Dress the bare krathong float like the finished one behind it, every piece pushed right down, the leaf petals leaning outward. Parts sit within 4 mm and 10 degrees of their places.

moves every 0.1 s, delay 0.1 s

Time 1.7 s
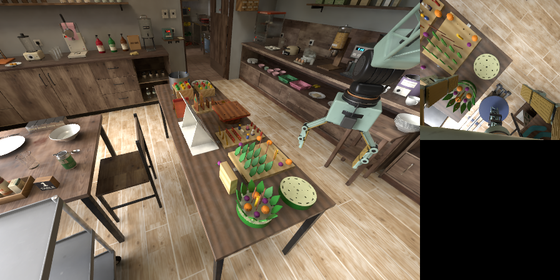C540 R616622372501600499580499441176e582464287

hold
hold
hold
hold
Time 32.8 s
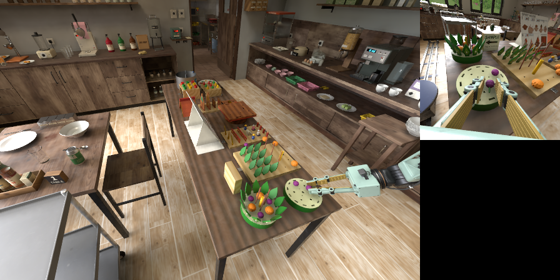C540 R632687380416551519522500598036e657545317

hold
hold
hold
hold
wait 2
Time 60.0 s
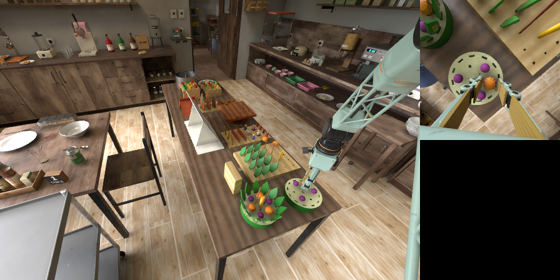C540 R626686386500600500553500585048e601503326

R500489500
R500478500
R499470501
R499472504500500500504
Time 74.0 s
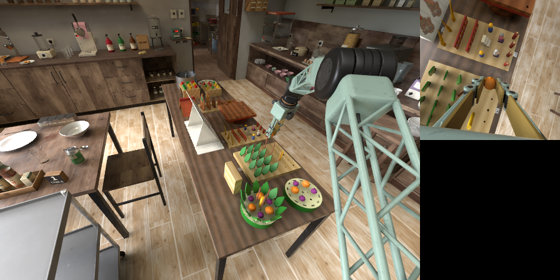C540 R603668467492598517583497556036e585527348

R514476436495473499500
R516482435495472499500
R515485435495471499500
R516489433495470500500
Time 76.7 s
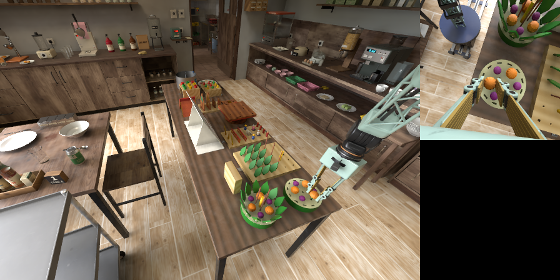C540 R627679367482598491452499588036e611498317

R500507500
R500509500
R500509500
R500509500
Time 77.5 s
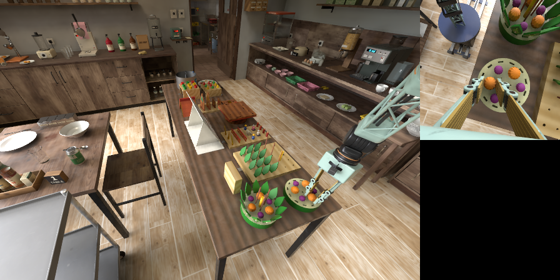C540 R627686367481598491452499588036e612502320

hold
hold
R500502500500500500511
hold
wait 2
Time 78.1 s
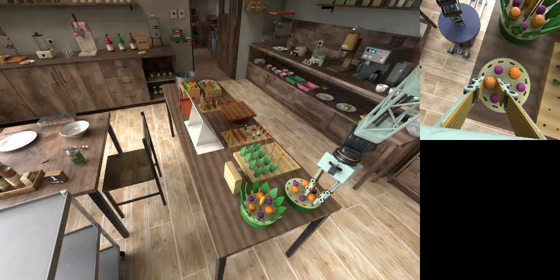C540 R627686367481598491452499588045e612503321

hold
hold
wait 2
R501489500
R501478500
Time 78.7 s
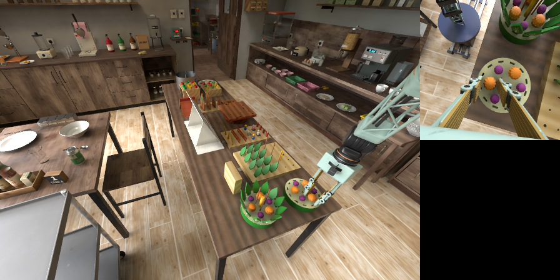C540 R627686367481598491452499588047e612502320

R501469501
R500471505500500500480
R497475517500499499500
R494480529501499498500
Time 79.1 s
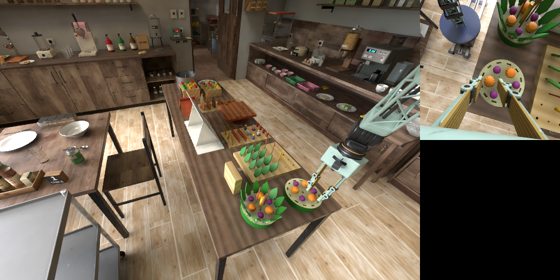C540 R627674368482598491453499588041e608495316

R489484545501498497500
R487486554502498497500
R485487561503498496500
R485487561504497495500
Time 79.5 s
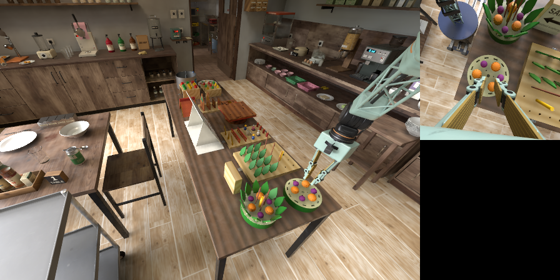C540 R623668384485599492451500587027e602496319

R483488562504497495500
R483491563504497495500
R484493563505497495500
R485494560505498495500
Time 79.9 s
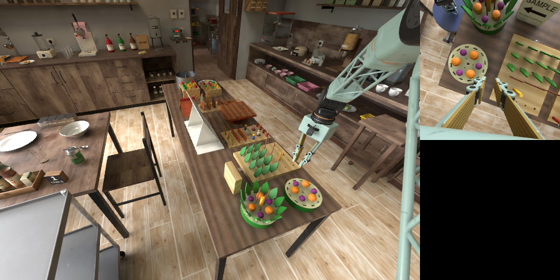C540 R616663412493600495446501584027e591504331

R486497555504498496500
R488502546504498497500
R492509534504499497500
R495514522
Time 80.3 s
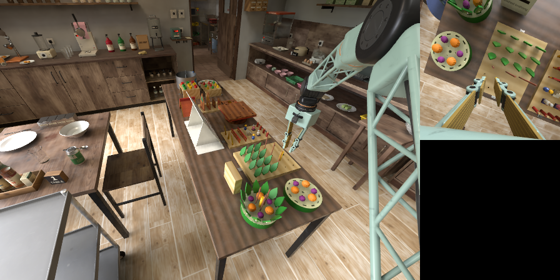C540 R611662432498600498444501583027e586513340

R497516511
R499515504
R501509500502499500500
R501504500
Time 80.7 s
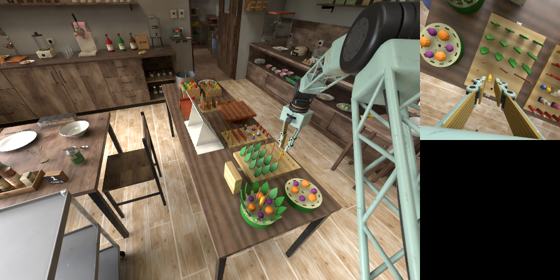C540 R609667437500600499444501583027e585517342

hold
hold
R500501500
hold
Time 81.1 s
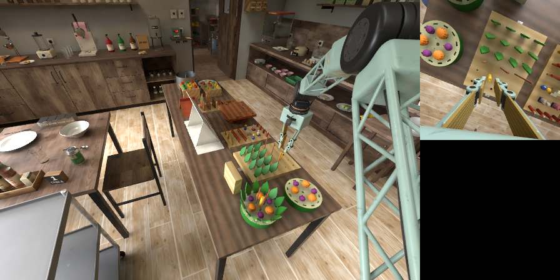C540 R610668437500600500443500582027e585517342

hold
hold
hold
R500511499
R500521499
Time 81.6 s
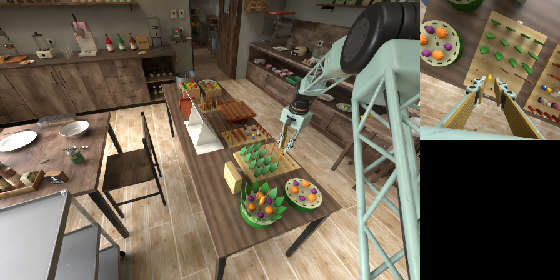C540 R610668437500600500443500582027e585518343

R500527499
R500522500500500500484
R500513500
R500506500
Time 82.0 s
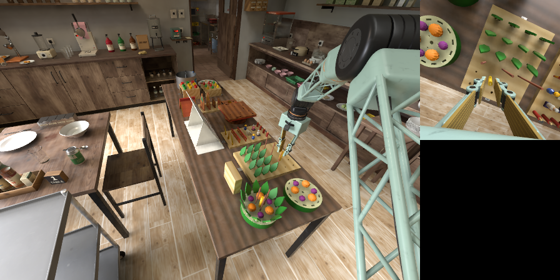C540 R610677436500600500443500582027e586522345

hold
hold
R500500500500500500497
hold
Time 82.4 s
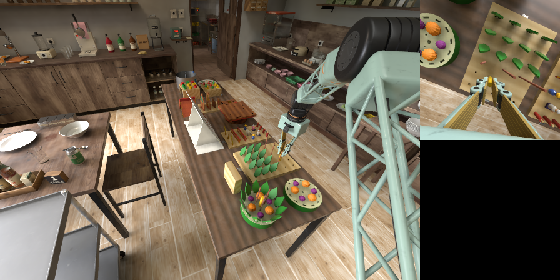C540 R610679436500600500443500582013e586522345

hold
R500490500
R500480499
R501473495500502500500
R502476487500503500500
R505480472500505500500
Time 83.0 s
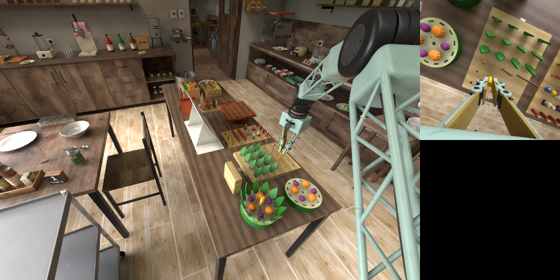C540 R610671435500600500445500583013e586516341

R508482457500507500500
R510484446499509500500
R511487441499510500500
R511488438498511501500
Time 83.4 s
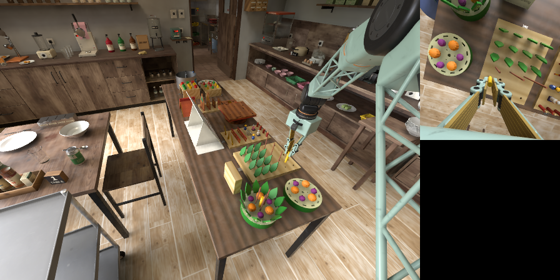C540 R613664417501600502454499589013e587500329

R511489437498512501500
R511492439497511501500
R510495442497510500500
R510499450497508500500
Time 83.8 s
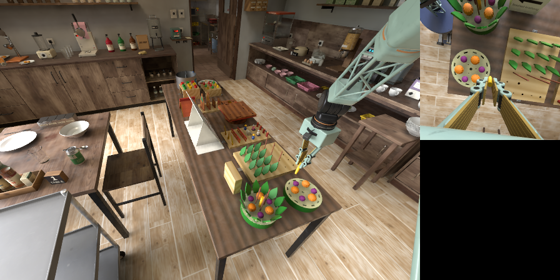C540 R618660392500600502468498595013e591486315

R508504459498506500500
R506512473498504500500
R503518484497503500500
R501518495
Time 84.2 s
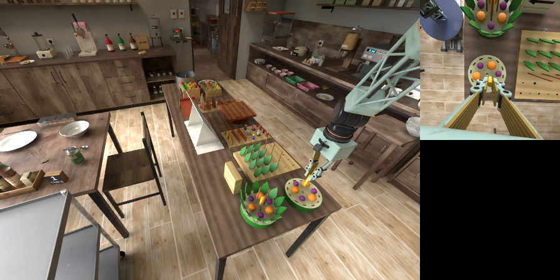C540 R620663377500600502476498597013e593484311

R500515499
R500508500
R500505500
hold
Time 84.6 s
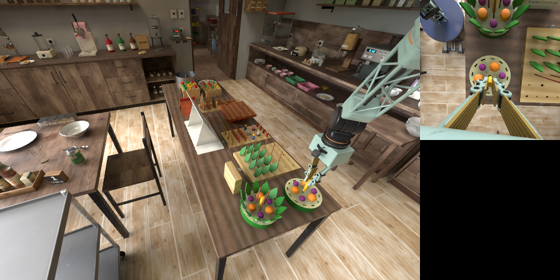C540 R621668376500600500477500597013e594487314

hold
hold
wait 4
R500504499
R499507499
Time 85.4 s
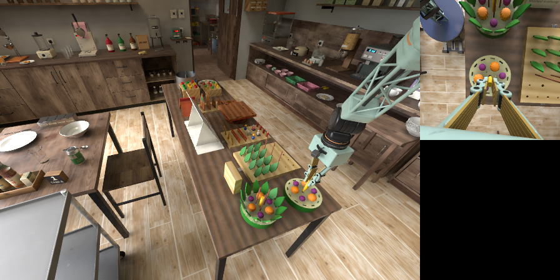C540 R621668376500600500477500597013e594487314

R499510499
R499509500
R500509500
R500510500
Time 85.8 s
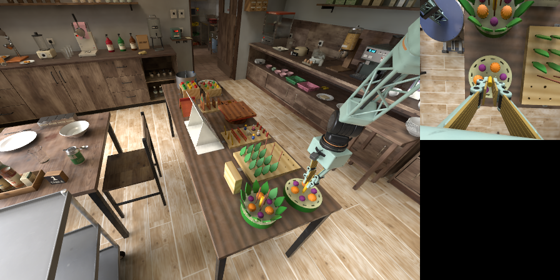C540 R620672376500600500477500597013e595489316

R500509500
R500506500
R500503500
hold
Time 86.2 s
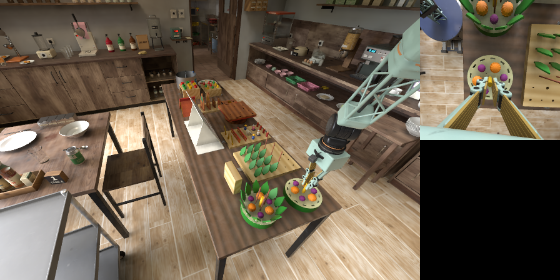C540 R620675376500600500477500597013e596491317

hold
R500502499500500500511
hold
hold
R500502500
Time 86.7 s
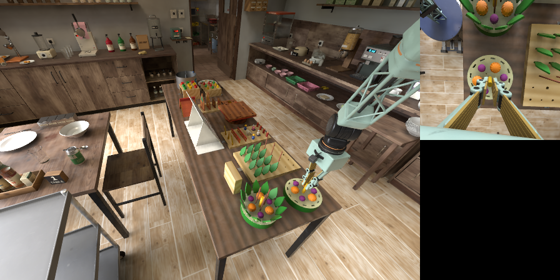C540 R620675376500600500477500597018e596491317

hold
hold
hold
hold
R500488500
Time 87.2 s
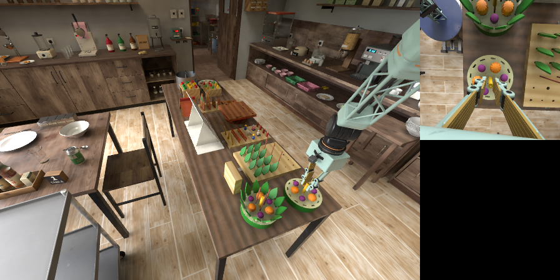C540 R620675376500600500477500597024e596491318

R500476500500500500493
R499469502
R497472508
R491477521499499501500
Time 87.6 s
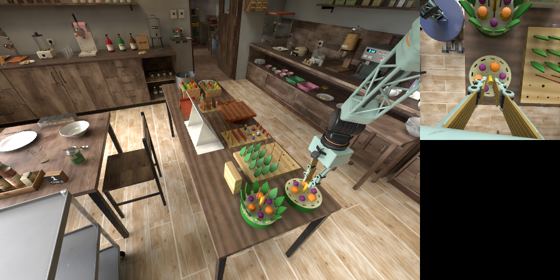C540 R620666377501600501477499597017e593485312

R485478535499498501500
R480480549500497500500
R477481556500496500500
R475482560501496500500
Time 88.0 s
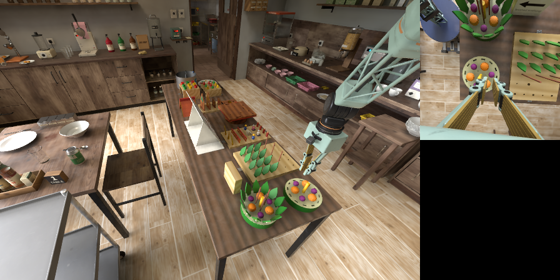C540 R614657392500600500474500597017e586487317

R476485560501496500500
R478489554501496500500
R481494547
R486504535502498501500
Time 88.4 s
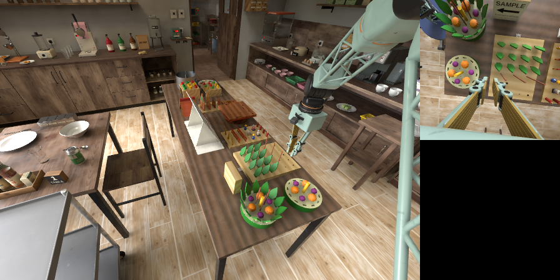C540 R604651415501600498469502595017e580495327

R491510523
R496515512
R498514504
R500510500
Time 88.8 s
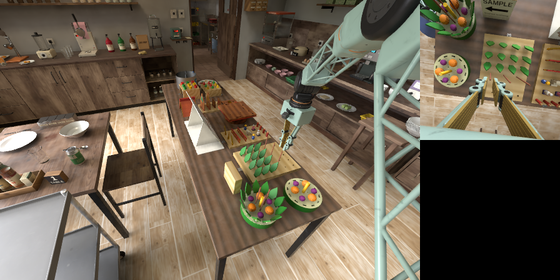C540 R601654423500600499468501595017e579500331

R500505500
R500502500
hold
hold
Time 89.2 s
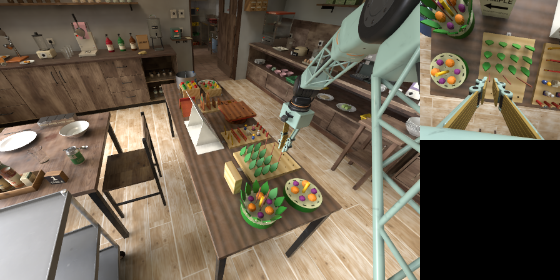C540 R601657423500600500468500595017e580501332

hold
hold
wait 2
R500509500
R500518499
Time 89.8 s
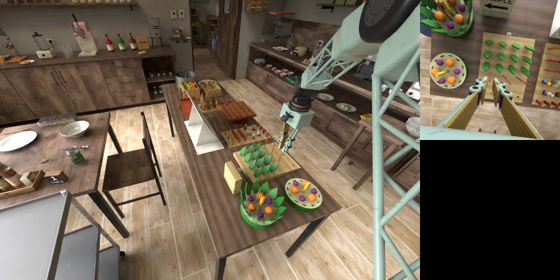C540 R601657423500600500468499595017e580501332

R500522499
R500517499500500500490
R500510500
R500506500
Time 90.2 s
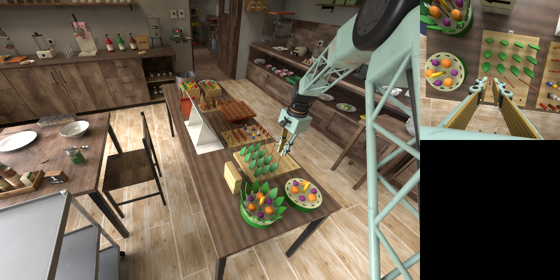C540 R601665423500600500468500595010e580505335

hold
hold
hold
R500491500
R501481499
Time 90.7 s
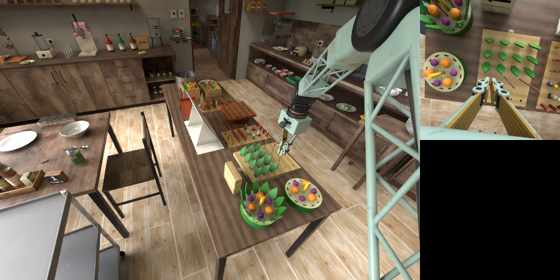C540 R601665423500600500468500595005e580504334

R502475495500499500500
R505478489500498500500
R510482476500497500500
R515482463500496500500
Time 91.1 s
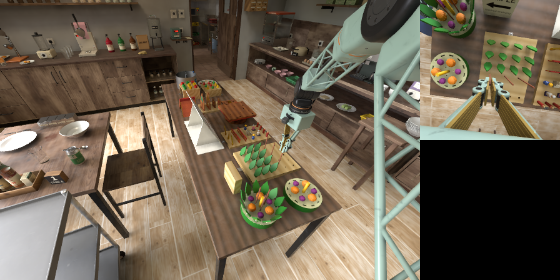C540 R602656420500600501466499594005e581497328

R520483452499495500500
R522485447499494500500
R522487446499494500500
R520489449498494500500
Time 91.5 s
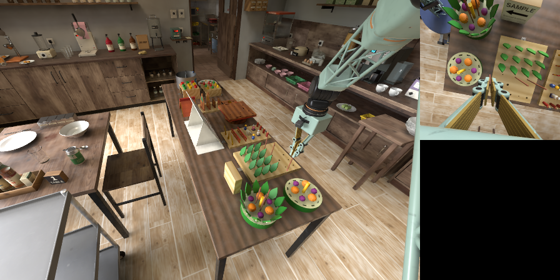C540 R610650400500600502459498591005e585484314

R517495457498495500500
R514500465497497500500
R510508477498498500500
R506515488
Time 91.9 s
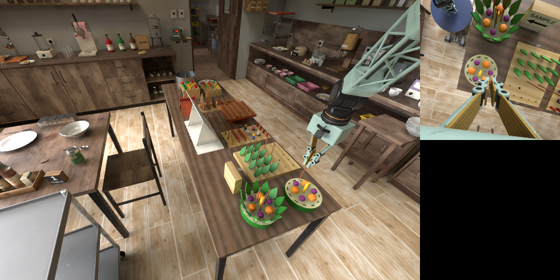C540 R617648384500600502453498588005e588478306

R503517495
R501513498
R499508500
R500504500
